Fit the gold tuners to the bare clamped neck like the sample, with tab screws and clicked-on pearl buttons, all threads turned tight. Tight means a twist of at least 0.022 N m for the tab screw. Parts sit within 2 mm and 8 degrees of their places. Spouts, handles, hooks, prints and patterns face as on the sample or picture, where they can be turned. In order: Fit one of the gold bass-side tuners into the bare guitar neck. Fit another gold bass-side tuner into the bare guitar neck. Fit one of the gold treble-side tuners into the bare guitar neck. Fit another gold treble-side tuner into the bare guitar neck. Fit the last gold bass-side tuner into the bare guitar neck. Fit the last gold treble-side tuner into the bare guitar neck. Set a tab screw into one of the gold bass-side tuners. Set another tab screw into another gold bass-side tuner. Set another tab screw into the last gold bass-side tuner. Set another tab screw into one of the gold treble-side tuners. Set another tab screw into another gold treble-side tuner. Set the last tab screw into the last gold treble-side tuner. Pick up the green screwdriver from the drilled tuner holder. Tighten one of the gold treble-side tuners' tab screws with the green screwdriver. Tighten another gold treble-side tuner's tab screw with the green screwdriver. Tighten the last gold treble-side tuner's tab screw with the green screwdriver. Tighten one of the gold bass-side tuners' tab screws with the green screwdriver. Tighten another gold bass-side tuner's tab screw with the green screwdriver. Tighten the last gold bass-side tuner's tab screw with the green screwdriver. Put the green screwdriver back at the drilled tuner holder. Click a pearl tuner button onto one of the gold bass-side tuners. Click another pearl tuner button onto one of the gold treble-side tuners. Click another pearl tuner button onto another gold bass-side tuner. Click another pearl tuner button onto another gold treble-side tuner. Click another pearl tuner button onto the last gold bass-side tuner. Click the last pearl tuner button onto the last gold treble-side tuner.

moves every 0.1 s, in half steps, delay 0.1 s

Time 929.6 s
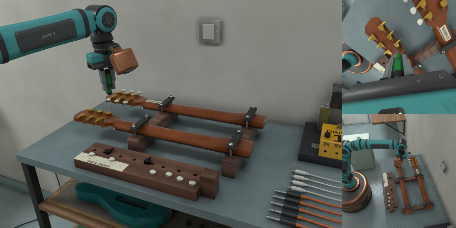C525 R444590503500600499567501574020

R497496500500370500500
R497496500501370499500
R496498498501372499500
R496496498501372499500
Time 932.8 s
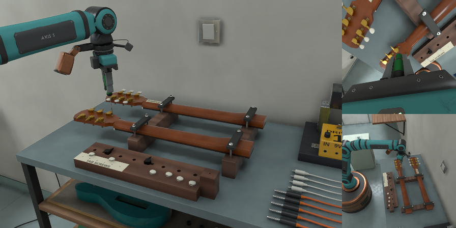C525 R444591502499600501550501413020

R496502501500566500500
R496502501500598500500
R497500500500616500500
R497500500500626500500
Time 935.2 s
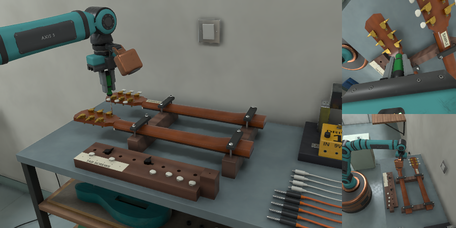C525 R444591502500600500586500551020

R496502498499628501500
R496502498499616501500
R497500500499596501500
R497494500500560503500
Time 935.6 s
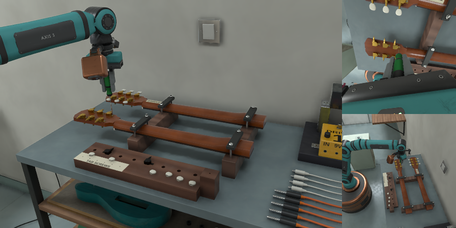C525 R444591502500600500598500480020

R497488500500524500500
R496488498500476500500
R496490498500438500500
R497496500500404500500
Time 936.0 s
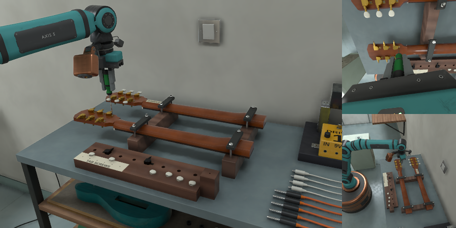C525 R443590502499600500599501486020

R499498499500386500500
R499498499501374499500
R497496500501372499500
R497496500501370499500
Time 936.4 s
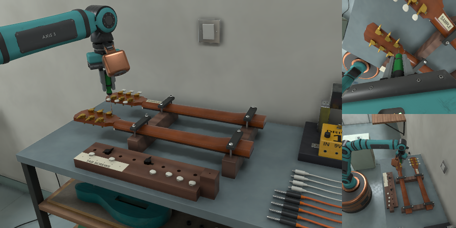C525 R444590503499600499581501559020

R497496500501372499500
R497498500500372500500
R497496500500372500500
R497496500501370499500
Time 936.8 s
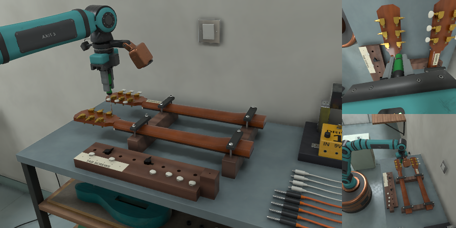C525 R444590503500600499512501599020

R496496498501370499500
R496496498501370499500
R496498498500372500500
R497498500500372500500
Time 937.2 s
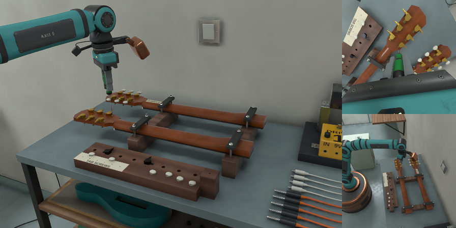C525 R443590503501600499434501575020

R497498500501372501500
R497496500501370501500
R496496498500370500500
R496496498500370500500
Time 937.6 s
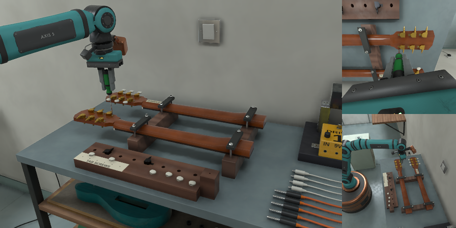C525 R443590503501600500400501502020

R496496498500372500500
R497498500499372501500
R497498500499372501500
R497498500500370500500
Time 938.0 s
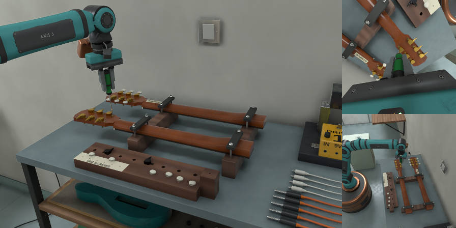C525 R443590503500600500431501428020

R496496498500370500500
R497496497500370500500
R496496498500374500500
R499498499500386500500
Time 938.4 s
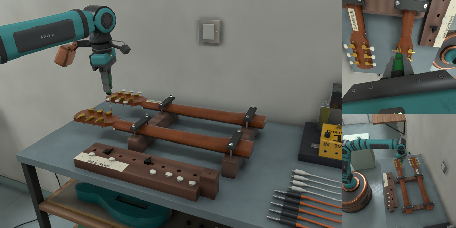C525 R443590503500600501507501400020

R496496498499404499500
R499496499499440499500
hold
R497498500
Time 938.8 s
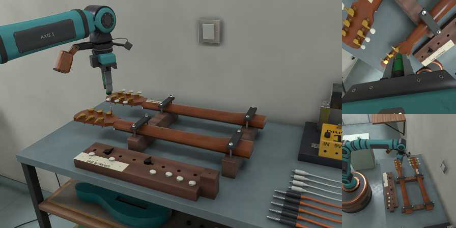C525 R443590503500600501549501413020

hold
R496498498500500500500
hold
R499498496
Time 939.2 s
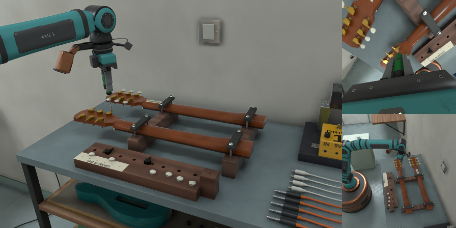C525 R443590503500600500550501413020

R502498496
R502502496
R500506497
R497506497
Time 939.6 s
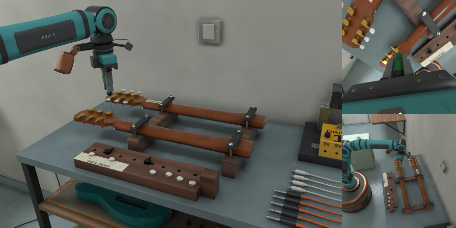C525 R444591502499600500550501413020

hold
hold
hold
R497500500499530501500
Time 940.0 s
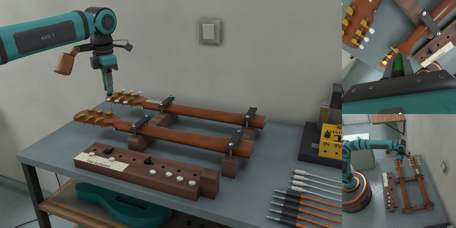C525 R444591502500600501550501413020

R496500501500564500500
R496500501500598500500
R496500501500618500500
R497500500500628500500
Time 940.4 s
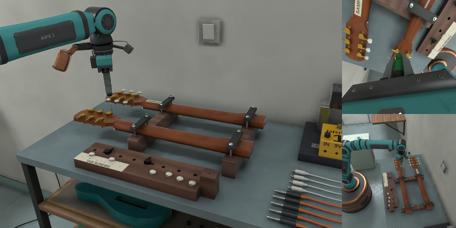C525 R443591503500600500499500400020

R497500500501630501500
R497500500503630500500
R497500500501630499500
R497500500500630500500
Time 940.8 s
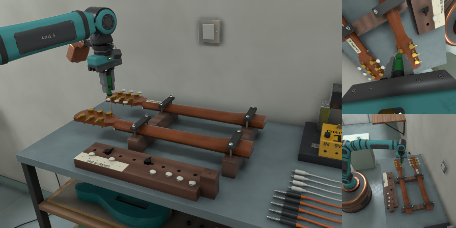C525 R443591503500600500425500434020

R499502499500630500500
R499502499501630499500
R499502499500630497500
R499504499499630499500
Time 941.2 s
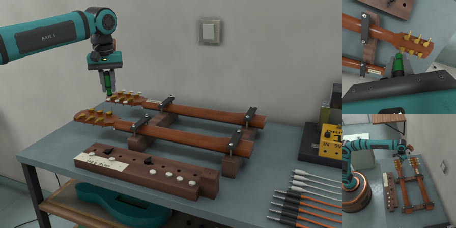C525 R444591503500600500401500510020

R499506499499630499500
R499508499500632500500
R497508500499632499500
R497510500497630500500
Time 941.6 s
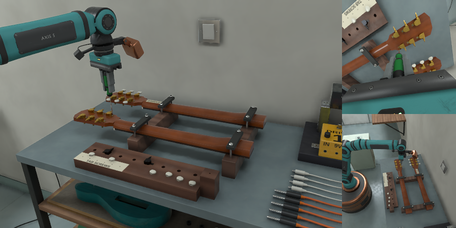C525 R444591503500600501441499581020

R497512500497630500500
R497514497499630501500
R497514497499630501500
R497514500499630501500
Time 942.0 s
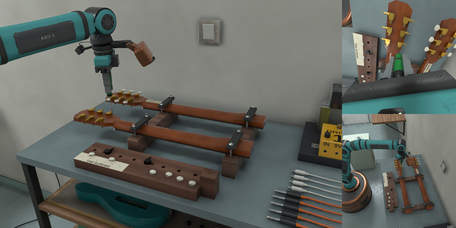C525 R444591502500600501520499598020

R497514500497630503500
R497514500497632503500
R497514500499632501500
R497514500499632501500
